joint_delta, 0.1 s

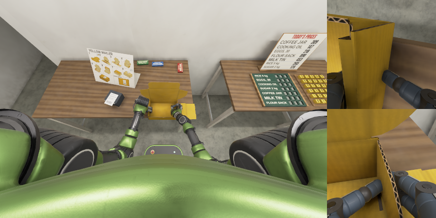R joints -15 -14 86 57 -21 43, 520 -121 28, 82 -17 -54, -14 -99 10, 0, tips 0 -6 140, 12 7 145, -12 8 143. L joints -13 -4 96 -21 -90 -73, 456 128 35, 14 -35 -93, 1 94 -35, 3, tips 0 8 142, 12 -12 146, -12 -13 146. Torso joints 708. Base. Head 0 66. Camera 87 1 910, 41 0 -91, 0 -100 0

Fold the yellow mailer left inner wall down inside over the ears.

R495504473549516448500t500518489i500479490m500485493 L404533449354430567497t500485493i500518491m500521489 T499 B500500500
